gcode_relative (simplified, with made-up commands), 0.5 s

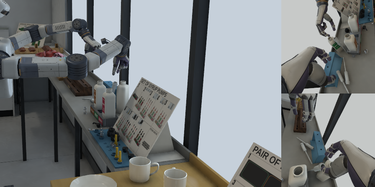R 681 -2 243, -18 23 -96, 57 82 9, 34, tips 15 22 124, 24 71 125, 7 72 125, -10 40 66, -21 39 60. L 600 199 281, -1 0 -100, -64 77 0, 46, tips 15 -16 124, 24 -77 125, 6 -77 126, -10 -40 66, -21 -40 59. Base. Camera 44 -1988 659, 36 90 -25, 93 -36 4

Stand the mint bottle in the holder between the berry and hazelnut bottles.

T1 G91 G1 X1.7 Y2.4 Z-4.6 A-0.1 B0.0 C0.2 S34.6
T2 G91 G1 X0.0 Y0.0 Z0.0 A0.0 B0.0 C0.0 S45.7
